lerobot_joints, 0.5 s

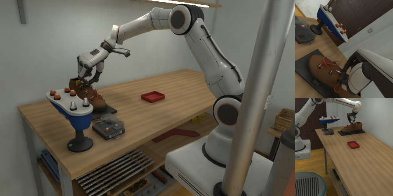R joints -10 35 72 25 82 -140, 698 273 118, 23 17 -96, -26 96 11, 0, tips 25 56 154, 27 75 157, 10 63 91, -14 59 82, -31 58 74. Torso joints 390. Base. Camera -253 597 445, 75 -55 -37, -58 -82 4
{"j1.pos": -9.5, "j2.pos": 35.2, "j3.pos": 72.3, "j4.pos": 24.8, "j5.pos": 82.0, "j6.pos": -140.2, "grip.pos": 0, "thumb_x.pos": 24.5, "thumb_y.pos": 56.0, "thumb_z.pos": 154.1, "index_x.pos": 26.6, "index_y.pos": 74.8, "index_z.pos": 157.4, "middle_x.pos": 9.6, "middle_y.pos": 63.1, "middle_z.pos": 91.3, "ring_x.pos": -14.1, "ring_y.pos": 59.4, "ring_z.pos": 81.7, "little_x.pos": -30.6, "little_y.pos": 58.2, "little_z.pos": 74.4, "t1.pos": 389.6, "forward.pos": 0.0, "left.pos": 0.0, "turn_left.pos": 0.0}

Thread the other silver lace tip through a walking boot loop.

{"j1.pos": -7.9, "j2.pos": 42.1, "j3.pos": 62.2, "j4.pos": 23.5, "j5.pos": 91.2, "j6.pos": -137.2, "grip.pos": 0, "thumb_x.pos": 24.5, "thumb_y.pos": 59.5, "thumb_z.pos": 152.5, "index_x.pos": 27.4, "index_y.pos": 70.6, "index_z.pos": 155.1, "middle_x.pos": 9.5, "middle_y.pos": 63.2, "middle_z.pos": 91.2, "ring_x.pos": -14.2, "ring_y.pos": 59.7, "ring_z.pos": 81.4, "little_x.pos": -30.2, "little_y.pos": 58.3, "little_z.pos": 74.6, "t1.pos": 389.5, "forward.pos": 0.0, "left.pos": 0.2, "turn_left.pos": 0.0}
